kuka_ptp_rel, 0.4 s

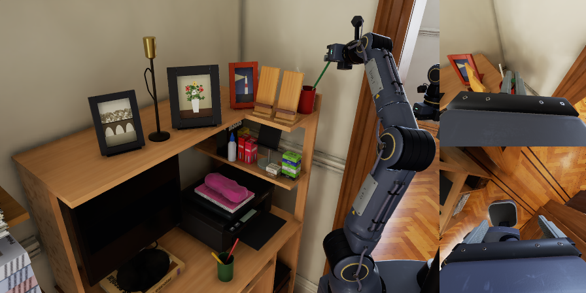R joints -12 12 10 73 -21 102 19, 420 -202 505, 0 0 -100, 0 -100 0, 110. L joints 84 -30 85 62 -6 53 7, 516 141 763, 93 14 -34, 9 -98 -16, 6. Torso joints 547. Camera -558 597 1034, 88 -7 -48, -9 -100 -1

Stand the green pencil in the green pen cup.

L: PTP_REL {A1 1.40, A2 -0.12, A3 0.99, A4 -5.03, A5 0.61, A6 4.30, A7 -0.63}
L: GRIP(0.4)
